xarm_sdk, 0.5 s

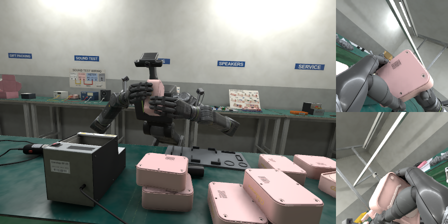R 575 192 272, -13 99 3, 94 11 34, 96, tips 16 -10 123, 21 107 123, 4 102 125, -12 102 121, -28 103 103. L 588 210 226, 14 -99 0, -93 -13 -34, 96, tips 15 9 123, 20 -106 123, 4 -102 125, -13 -102 122, -28 -100 105. Base. Camera 1165 436 303, -94 -29 -17, -30 95 5
right.set_servo_cartesian([574.5, 191.9, 271.7, 84.4, -70.2, -167.4])
right.set_gripper_position(850)
right.move_thumb(16.0, -10.3, 123.2)
right.move_index(21.2, 107.4, 123.2)
right.move_middle(3.6, 102.2, 125.4)
right.move_ring(-12.4, 101.9, 121.3)
right.move_little(-28.2, 102.8, 103.2)
left.set_servo_cartesian([588.1, 209.5, 225.8, -89.8, -70.1, -172.2])
left.set_gripper_position(850)
left.move_thumb(14.6, 9.3, 123.5)
left.move_index(20.1, -106.1, 123.2)
left.move_middle(4.1, -102.4, 125.4)
left.move_ring(-12.6, -102.3, 121.7)
left.move_little(-27.6, -99.7, 104.8)
base.move(0.0, 0.0, 0.0)

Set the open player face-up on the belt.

right.set_servo_cartesian([573.5, 193.2, 271.6, 84.0, -70.4, -166.9])
right.set_gripper_position(761)
right.move_thumb(14.3, 25.6, 126.2)
right.move_index(20.1, 89.3, 128.2)
right.move_middle(3.7, 91.1, 126.3)
right.move_ring(-11.6, 94.0, 122.4)
right.move_little(-28.2, 100.0, 105.1)
left.set_servo_cartesian([588.0, 208.0, 225.8, -90.2, -70.1, -171.7])
left.set_gripper_position(833)
left.move_thumb(14.3, 12.6, 122.9)
left.move_index(20.2, -112.6, 120.4)
left.move_middle(3.8, -105.9, 125.3)
left.move_ring(-12.8, -105.5, 121.8)
left.move_little(-27.7, -102.5, 103.1)
base.move(0.2, -0.2, 0.0)
